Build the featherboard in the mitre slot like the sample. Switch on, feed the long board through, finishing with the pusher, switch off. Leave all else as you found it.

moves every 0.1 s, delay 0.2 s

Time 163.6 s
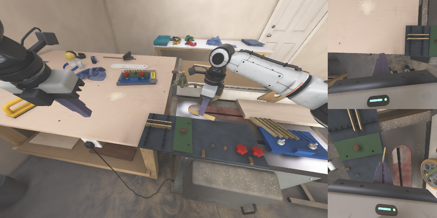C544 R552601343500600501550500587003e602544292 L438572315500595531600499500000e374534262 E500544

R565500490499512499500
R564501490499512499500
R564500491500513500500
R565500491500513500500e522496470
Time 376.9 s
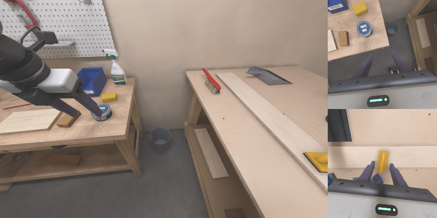C544 R649567288501600500505500600056e640532221 L438572315500595531600500500073e374533262 E500544

hold
hold
hold
hold
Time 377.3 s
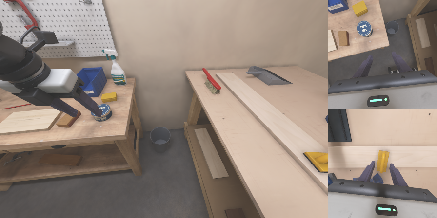C544 R649567288501600500505500600056e640532221 L438572315500595531600500500073e374533262 E500544

done
